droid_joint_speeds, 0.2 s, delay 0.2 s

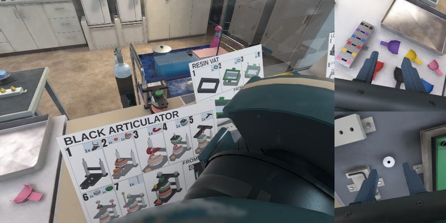R joints 98 134 -117 103 -101 70 2, 90 -615 910, 0 -1 -100, -50 -86 0, 45. L joints 84 81 -79 105 -97 52 12, 541 388 1140, 68 -19 -71, -26 -97 0, 43. Torso joints 484. Base. Head -49 43. Camera 84 -62 1417, 48 -55 -69, -75 -66 0

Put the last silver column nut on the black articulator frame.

[0.03, -0.03, -0.08, -0.04, -0.02, -0.05, 0.01, 0.59, 0.00, 0.00, 0.00, 0.00, 0.00, 0.00, 0.00, 0.61, 0.000, 0.000, 0.000, 0.00, 0.00, 0.00]
